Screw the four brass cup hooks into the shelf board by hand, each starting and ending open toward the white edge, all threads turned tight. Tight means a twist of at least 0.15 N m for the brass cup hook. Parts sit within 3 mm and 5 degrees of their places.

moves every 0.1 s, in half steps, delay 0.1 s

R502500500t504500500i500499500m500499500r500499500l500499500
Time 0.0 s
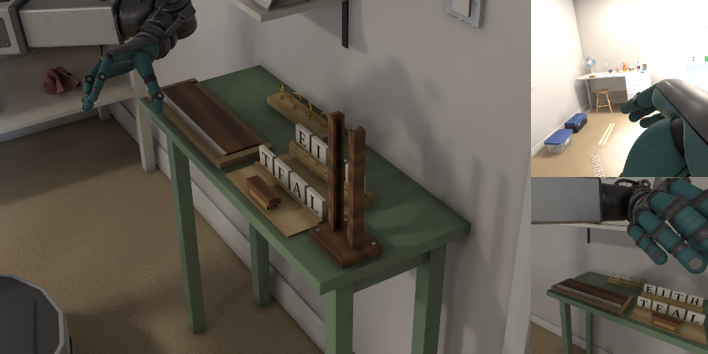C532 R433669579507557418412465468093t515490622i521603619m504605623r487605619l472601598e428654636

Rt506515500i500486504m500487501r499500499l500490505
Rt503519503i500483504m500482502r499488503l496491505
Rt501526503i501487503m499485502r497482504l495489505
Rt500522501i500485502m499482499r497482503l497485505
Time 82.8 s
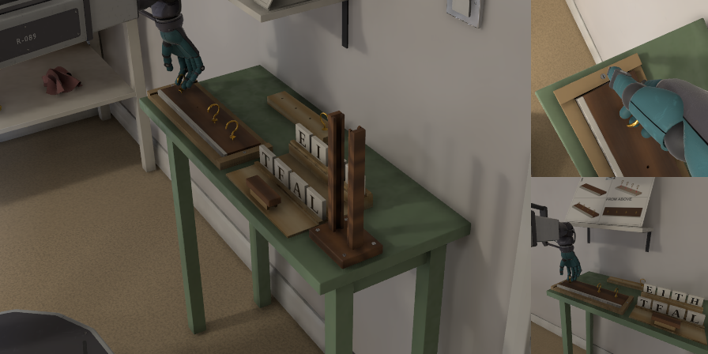C532 R433732723473583451554555563000t564596580i524589610m504593616r487586611l468576596e417673710

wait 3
R502500500
R504500501
R504498503
R506498503
R506500503
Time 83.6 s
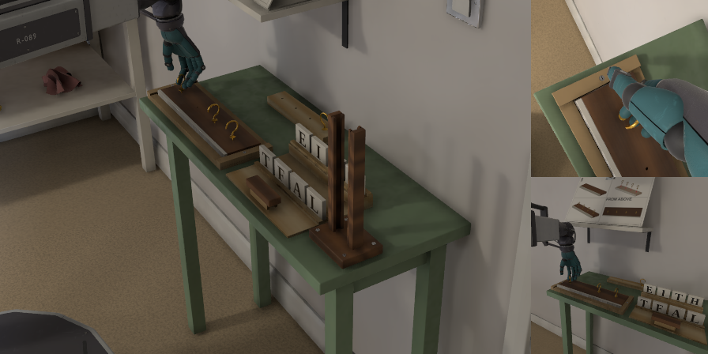C532 R434732724473583451554555563000t564596580i524589610m504593616r487586611l468576596e418673711

R506500503
R505500505
R505500505
hold
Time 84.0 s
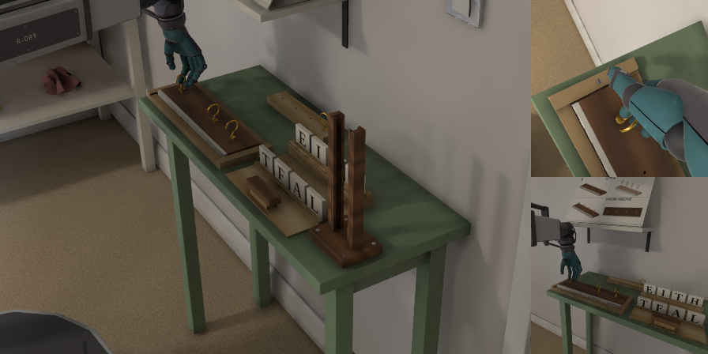C532 R435732725473583451554555563000t564596580i524589610m504593616r487586611l468576596e419673712

hold
hold
R502494498
R502490498
R502486500
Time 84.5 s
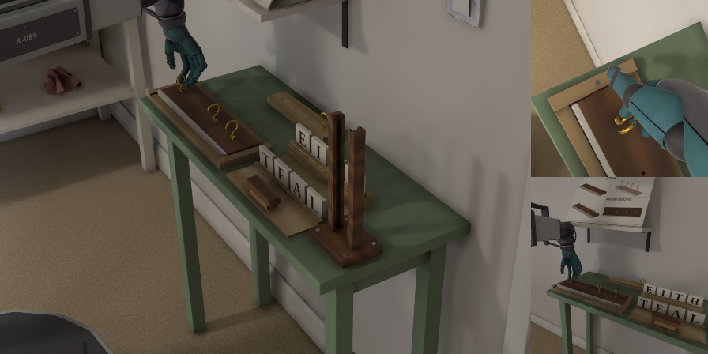C532 R435731725473583451554555563000t564596580i524589610m504593616r487586611l468576596e419672712

R502482500
R502478500
R502478498
R502486498
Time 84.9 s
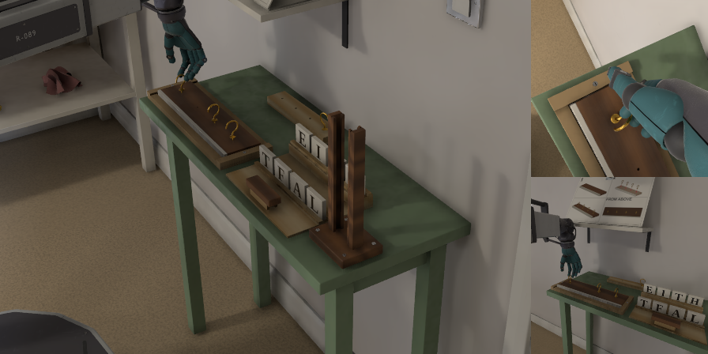C532 R435726725473583451554555563000t564596580i524589610m504593616r487586611l468576596e419668712

hold
hold
hold
R491496493
R480490486
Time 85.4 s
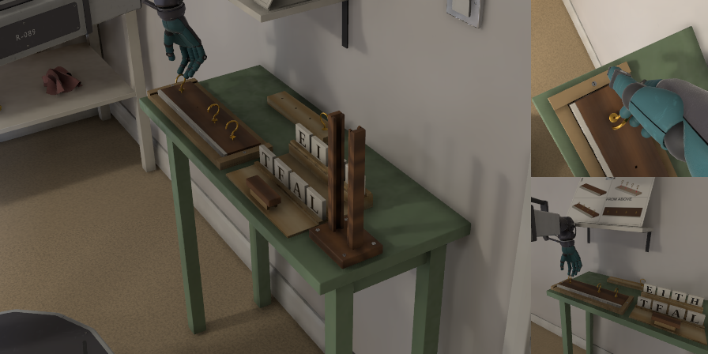C532 R435726725473583451554555563000t564596580i524589610m504593616r487586611l468576596e418668712

R467488480
R461488477
R463490478
R470494482
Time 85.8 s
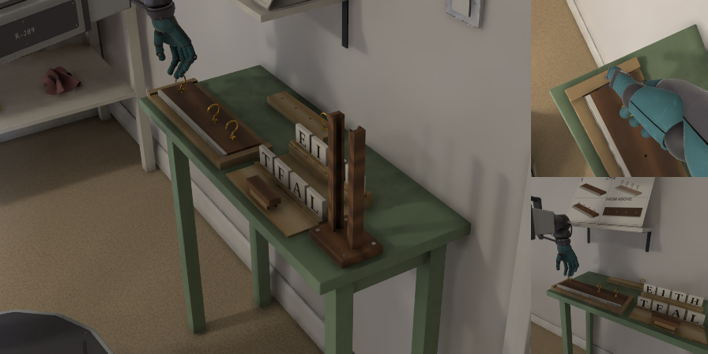C532 R427724721473583451555555563000t564596580i524589610m504593616r487586611l468576596e411666707

R484498488
hold
hold
hold
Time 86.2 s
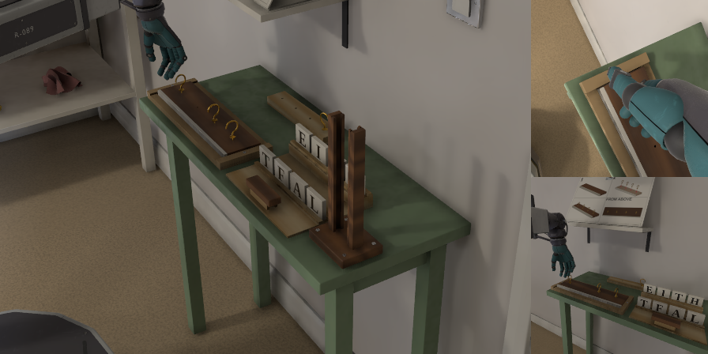C532 R424723719473583451555555563000t564596580i524589610m504593616r487586611l468576596e409666706

hold
Rt503489505i499494504m499493504r500494504l496494503
Rr498494504
Rt504489505i499494503m499493504r498491502l499487498
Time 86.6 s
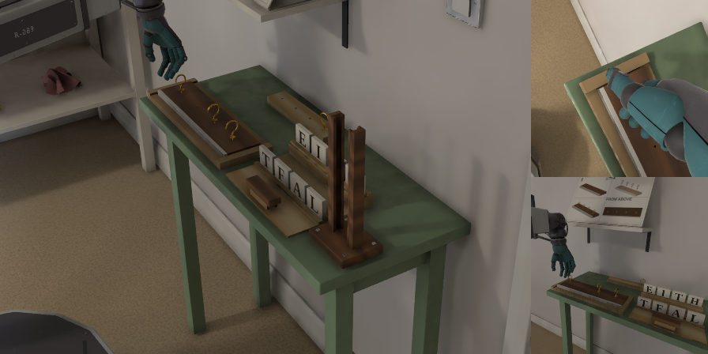C532 R424723719473583451554555563000t566589584i523585613m504588619r486583614l465572598e409666706

Rt507488503i499494503m500484497r500484497l501487497
Rt509486503i499493503m501484497r501484497l502488497
Rt509485503i499493503m501484496r502485496l503489496
Rt510483503i500493502m501485494r502486494l504490495
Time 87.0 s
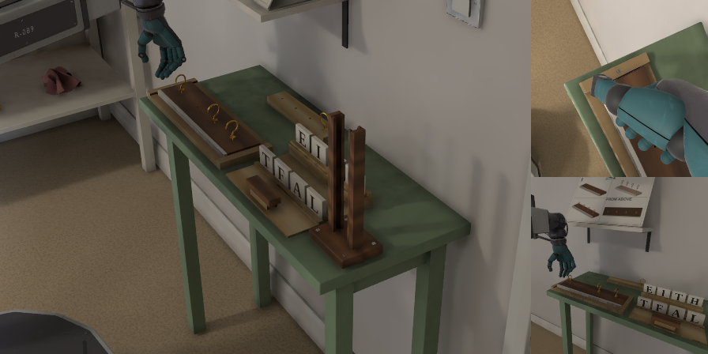C532 R424723719473583451554555563000t574574587i522577617m504572617r486565611l466558595e409666706

Rt510482504i500493502m500485493r502486493l504490494
Rt510481503i500493502m500486493r502487493l504491494
Rt508481503i499493501m500487492r501488492l503492495
Rt506482502i499493501m501488492r501489491l503493496
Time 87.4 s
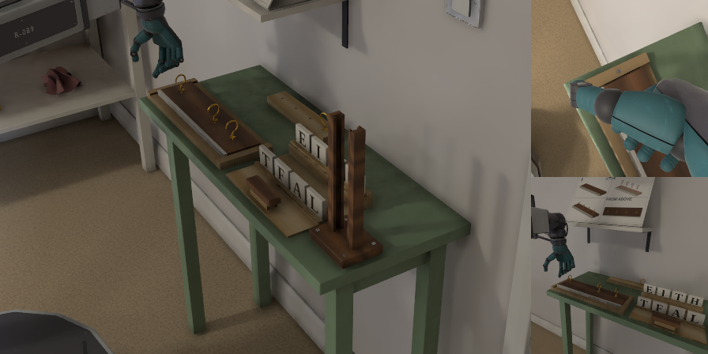C532 R424723719473583451554555563000t586553591i522569619m504554609r488549603l472546588e409666706

Rt505485500i499493501m501489492r502489490l502493496
Rt503489500i500493500m501490493r502491490l502494496
Rt502492501i500493500m500491494r501491491l502494496
Ri500493500m500491494r501492492l502494495
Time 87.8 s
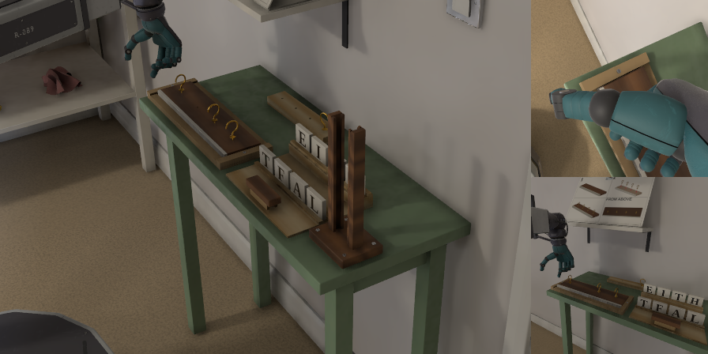C532 R424723719473583451554555563000t590537592i521561619m505541599r490537591l474538583e409666706

Rt500497502i500493500m500492494r501493493l503494495
Rt500497502i500497500m500492493r501493493l503495495
Ri500502501r501494493l502495495
Rt499498502i500505502l502495494
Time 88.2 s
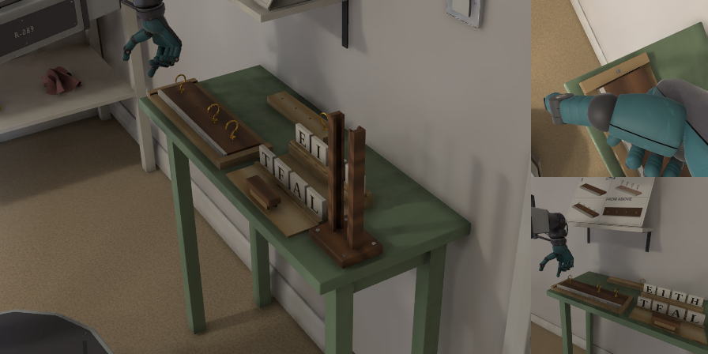C532 R424723719473583451554555563000t590534595i521556620m505531592r492528582l477531577e409666706

Rt495499504i500504502r500498498l502496495
Rt488500508i500503501l501497497
Rt486499510i500504501
Rt485498510i500504501
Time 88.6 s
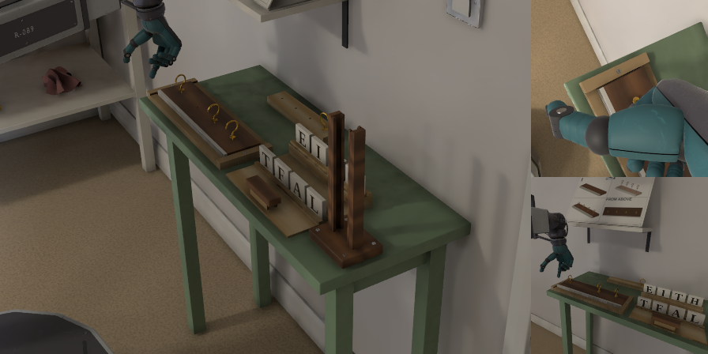C532 R424723719473583451554555563000t580533603i521561622m505531591r492526580l478527572e409666706

Rt485497509
Rt485497509i500502501
Rt483497508i500502501
Rt479498508l499500500
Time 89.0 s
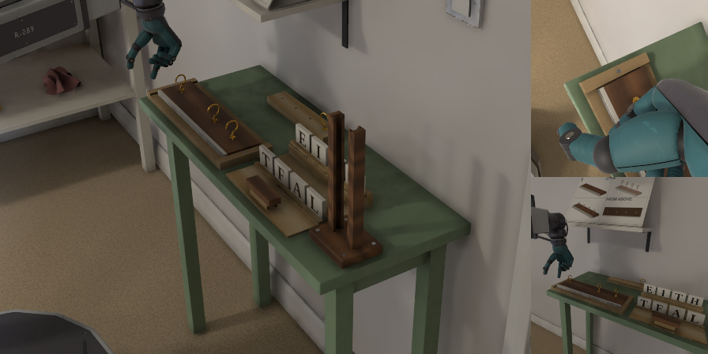C532 R424723719473583451554555563004t562529614i521565623m505531591r492526580l478527572e409666706

Rt474499507
Rt473499506
R502498500t475502502l499500500
R504498500504508500500t482502501l499500500
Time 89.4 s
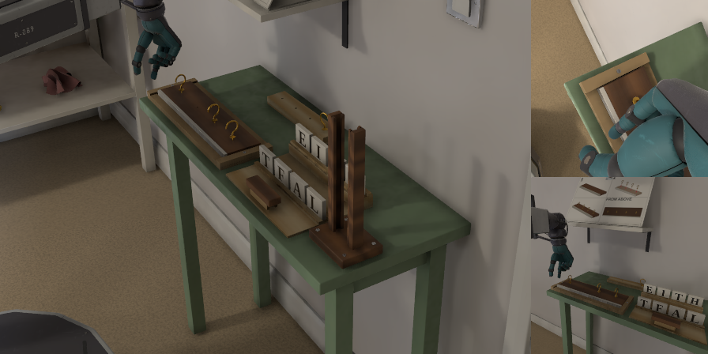C532 R424723720473583451555555563004t527529622i521565623m505531591r492526580l477526572e409666706

R506500501508516497500l499500500
R510500503513528492500l499500500
R513500506517542488500t499500500
R515500508520554481500
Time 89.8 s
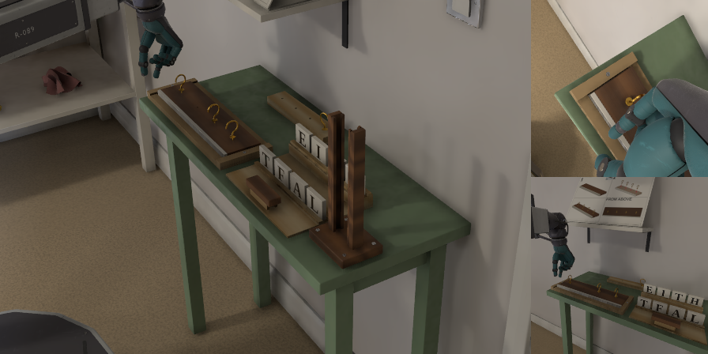C532 R426723721469588464570547554003t520530622i521565623m505530591r492526580l476526572e408665702

R517500508523562477500
R517500508523566473500
R515500510521566471500
R513500510516564468500
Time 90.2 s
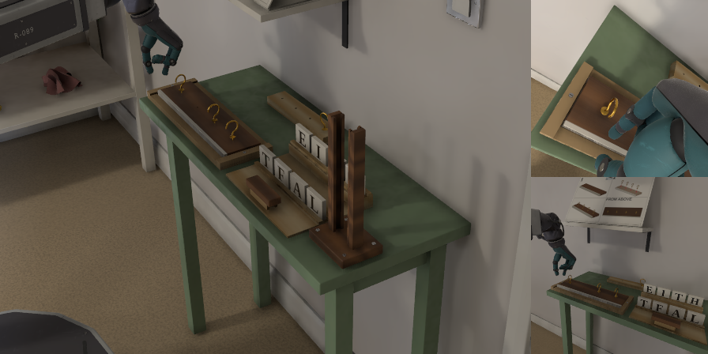C532 R429724724476597493595525520004t520530622i521565623m505530591r492526580l476526572e399667700

R511500511514564466500
R511502511510564465500
R512502513508562463500
R510502513501560462500
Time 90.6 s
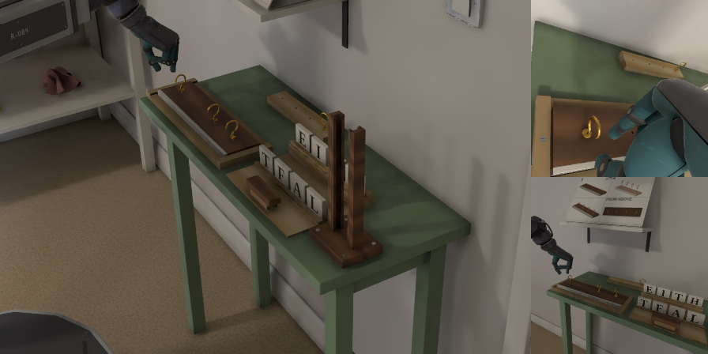C532 R433724727502600507597499474004t520530622i521565623m505530591r492526580l476526572e390672707

R510502513497558462500
R508502513496552466500
R507504511495542472500
R507502507494530481500
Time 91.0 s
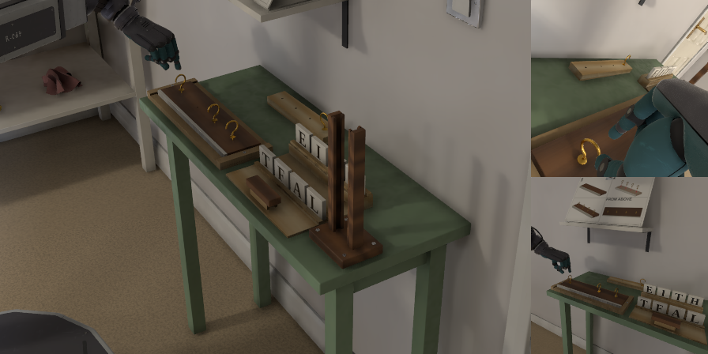C532 R435724730530595498575475439004t520530622i521565623m505530591r492526580l476526572e385680722

R505502505495520489500
hold
hold
hold
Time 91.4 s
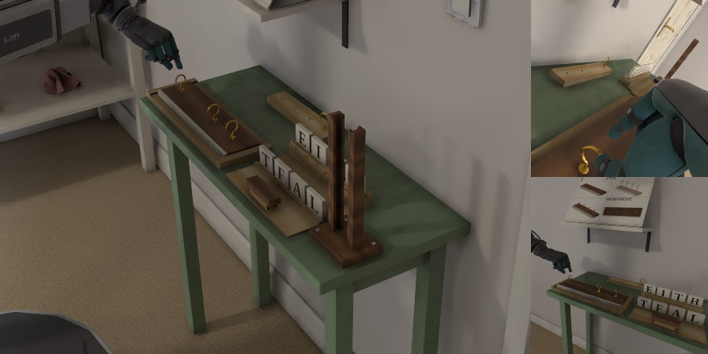C532 R435724730533594494570471435004t520530622i521565623m505530591r492526580l476526572e386682727

R508512499
R514524498
R518534498
R518538496
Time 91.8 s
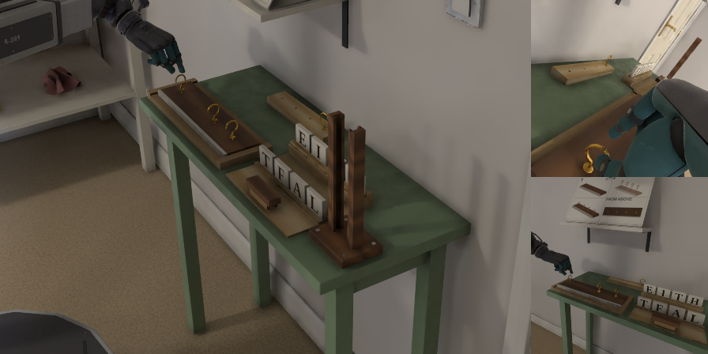C532 R437729730533594494570471435004t520530622i521565623m505530591r492526580l476526572e388686727

R514532496
R510520497
hold
R502502500
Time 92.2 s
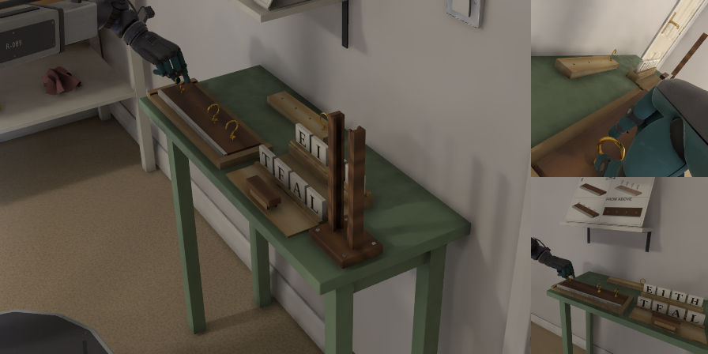C532 R439734730533594494570471435004t520530622i521565623m505530591r492526580l476526572e389690727

hold
hold
Rt500507500i500495499
Rt500514499i500486497
Ri500487497
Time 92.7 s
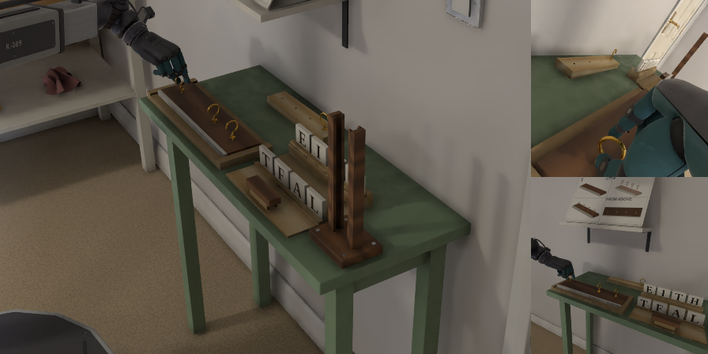C532 R439734730533594494570471435000t520535622i521560622m505530591r492526580l476526572e389690727

hold
hold
Rt500502499
hold
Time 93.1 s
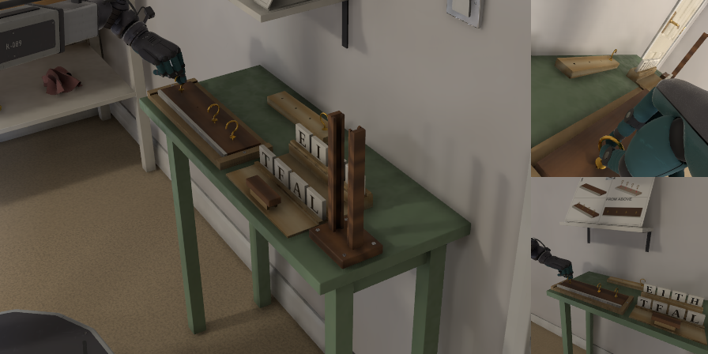C532 R439734730533594494570471435000t520541622i521553621m505531591r492526580l476526572e389690727

hold
hold
hold
R504500498
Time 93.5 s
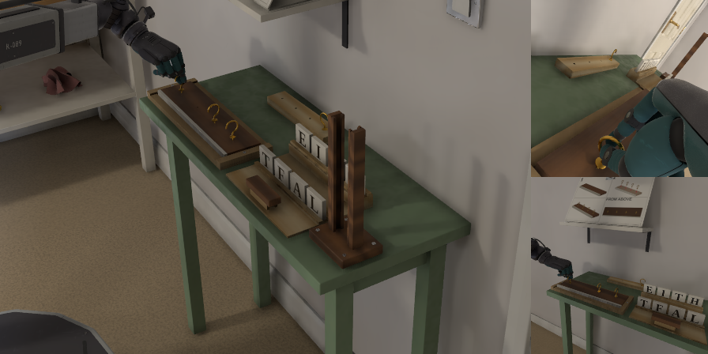C532 R439734730533594494570471435000t520541621i521553621m505531591r492526580l476526572e389690727

R504498498
R502496498
R502494500
R502492500
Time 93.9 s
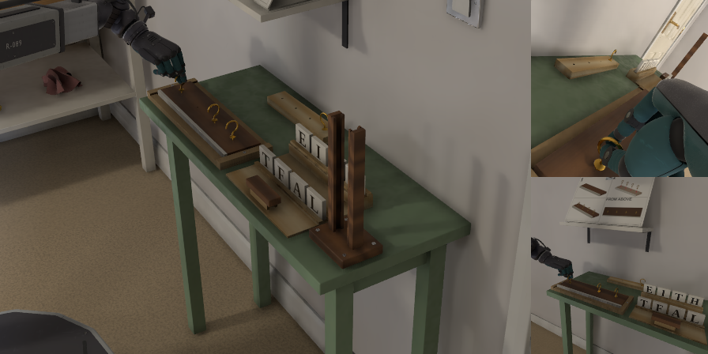C532 R439733730533594494570471435000t520541621i521553621m505531591r492526580l476526572e389689727

R502492498
R502492498
R502490498
R502490500
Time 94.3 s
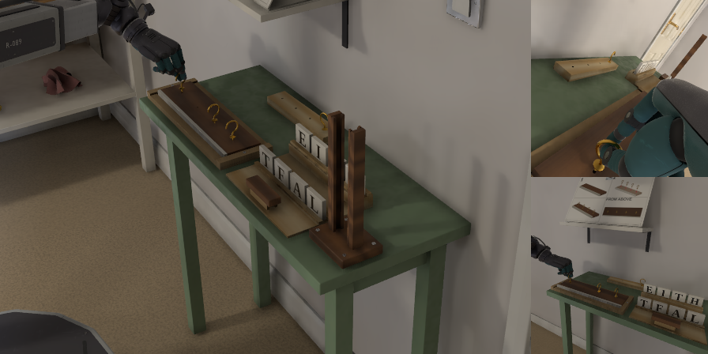C532 R439731730533594494570471435000t520541621i521553621m505531591r492526580l476526572e389688727

R502494500
hold
hold
hold
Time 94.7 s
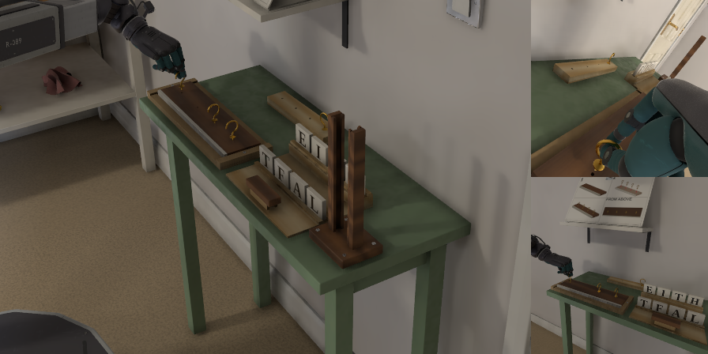C532 R439730730533594494570471435000t520541621i521553621m505531591r492526580l476526572e389687727

R502496498502506500500
R502490498504512501500
R502488498508520503500
R500488496512526503500
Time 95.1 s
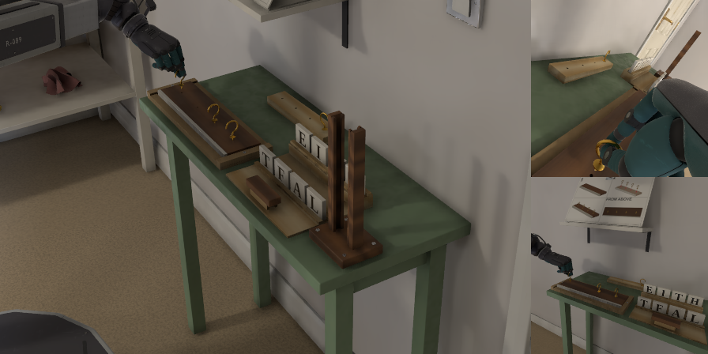C532 R439729730532595494564474428000t520541621i521553621m505531591r492526580l476526572e391685728

R500490496512530501500
R501492496512530501500
R502496498510522501500
R502500498508514501500
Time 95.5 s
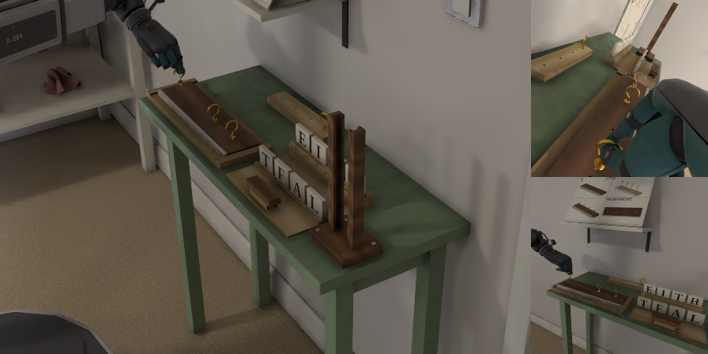C532 R439727729531595497549481415000t520541621i521553621m505531591r492526580l476526572e394682731

R502500498504508500500
hold
hold
hold
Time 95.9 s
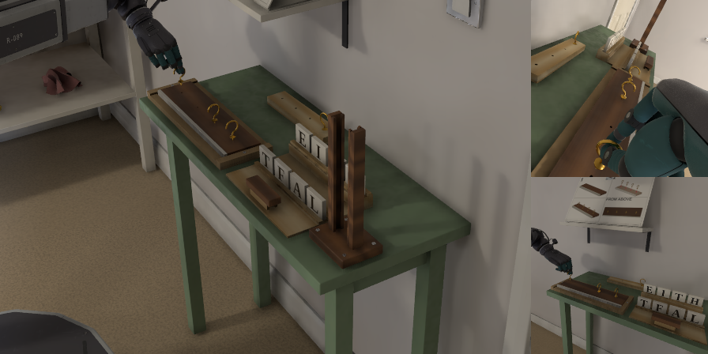C532 R439727729531595497546483413000t520541621i521553621m505531591r492526580l476526572e395682732

R502504502496494502500
R501508506492488503500
R501510506490486503500
R503508506492488503500
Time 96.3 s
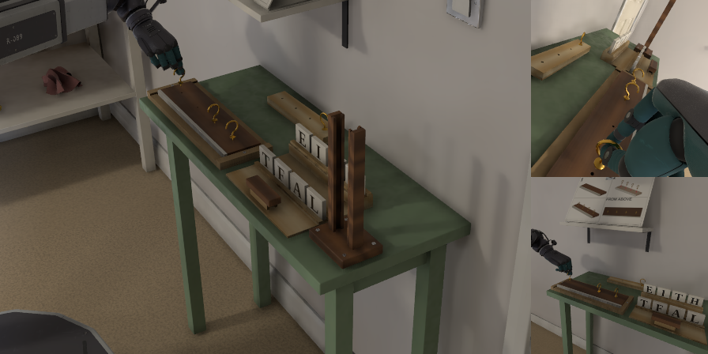C532 R439729730530595495552479417000t520541621i521553621m505531591r492526580l476526572e394684732

R502506504496492502500
hold
R502500498500500500500
hold
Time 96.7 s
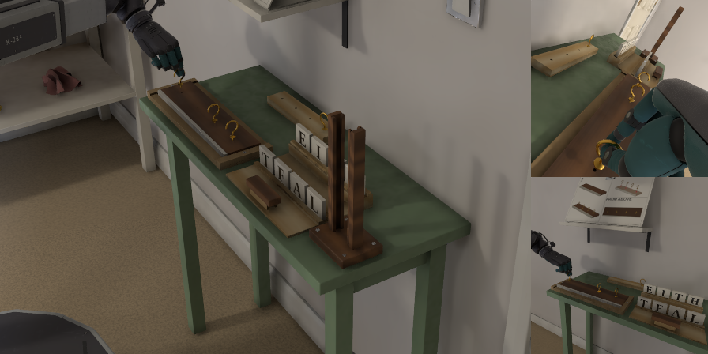C532 R439730731529596494555478419000t520541621i521553621m505531591r492526580l476526572e394684733

hold
R502502498500502500500
R502506498500506500500
R503508496500506500500
